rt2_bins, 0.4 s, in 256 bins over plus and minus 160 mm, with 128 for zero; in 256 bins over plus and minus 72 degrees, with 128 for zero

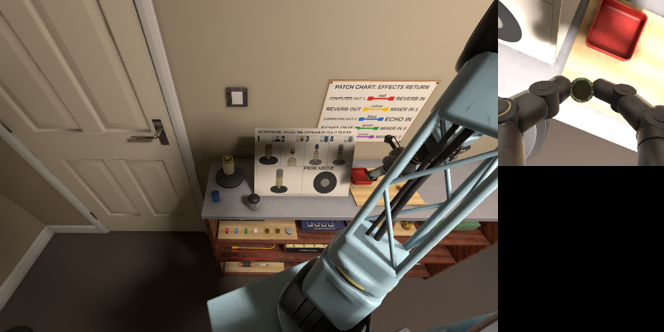R 371 -486 998, 40 -1 -92, 1 -100 1, 18, tips 0 -21 174, 30 95 176, 0 20 177, -30 94 176. Camera 16 176 1624, 66 -24 -72, -34 -94 0

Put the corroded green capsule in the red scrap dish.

0 163 85 93 128 128 124 249 128 128 128 128 128 128 128 128 128 128 128 128
